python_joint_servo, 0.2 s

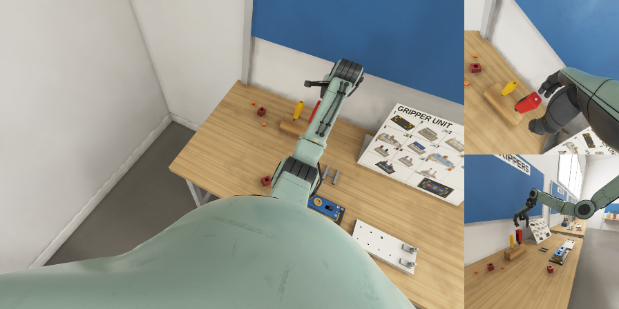R joints 16 41 71 2 -75 -15, 799 -191 270, -3 -12 -99, 100 -7 -2, 70, tips 19 12 149, 31 101 150, 8 101 150, -13 48 80. Torso joints 828. Base. Camera 96 16 942, 49 12 -86, 24 -97 0
arm.servo_j([0.282, 0.713, 1.242, 0.031, -1.317, -0.257])
arm.gripper.move(0.070)
arm.move_thumb(0.019, 0.012, 0.149)
arm.move_index(0.031, 0.101, 0.150)
arm.move_middle(0.008, 0.101, 0.150)
arm.move_ring(-0.013, 0.048, 0.080)
torso.move(0.828)
base.move(0.000, 0.000, 0.000)

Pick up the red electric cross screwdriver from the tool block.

arm.servo_j([0.277, 0.760, 1.123, 0.002, -1.235, -0.064])
arm.move_index(0.031, 0.100, 0.150)
